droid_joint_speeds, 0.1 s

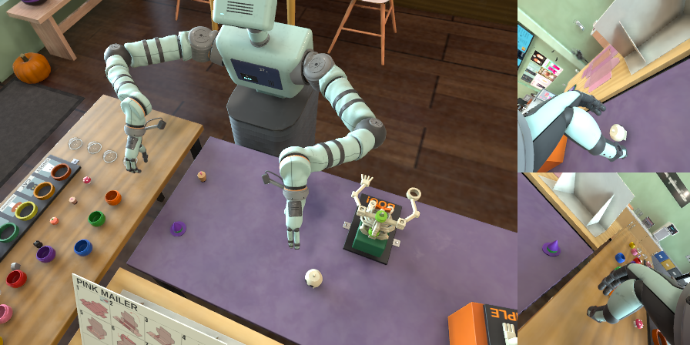R joints 95 73 -67 106 91 -84 84, 615 -221 152, 0 0 -100, 100 0 0, 31, tips 13 17 105, 18 61 105, 4 61 105. L joints 84 69 -45 89 87 -104 92, 671 339 191, 5 2 -100, -90 -43 -5, 66, tips 13 0 104, 18 -78 105, 4 -79 105. Torso joints 129. Base. Camera 1066 482 1098, -49 -28 -82, -41 91 -7

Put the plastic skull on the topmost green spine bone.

[0.00, 0.00, 0.00, 0.00, 0.00, 0.00, 0.00, 0.61, 0.000, 0.000, 0.000, 0.000, 0.000, 0.000, 0.000, 0.000, 0.000, -0.04, -0.14, -0.14, -0.28, -0.21, -0.09, 0.46, 0.21, 0.000, 0.000, 0.000, 0.000, 0.000, 0.000, 0.000, 0.000, 0.000, 0.000, 0.000, 0.000, 0.00]
